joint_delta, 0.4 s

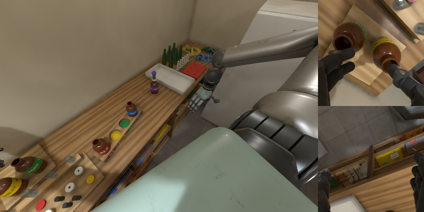R joints -12 111 -14 117 -57 6 29, 360 -502 1098, 0 -1 -100, 0 100 -1, 126, tips 0 -75 145, 23 74 147, 0 74 147, -23 74 147. L joints 98 52 -128 50 -68 24 58, 571 586 1077, 0 -1 -100, -84 54 0, 51, tips 0 35 145, 23 -33 146, 0 -34 146, -23 -102 130. Torso joints 935. Base. Camera 118 -39 1655, 52 -32 -79, -52 -85 0

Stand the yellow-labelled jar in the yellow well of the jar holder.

L434483466370546575417501t500500500i500500500m500500500r500500500
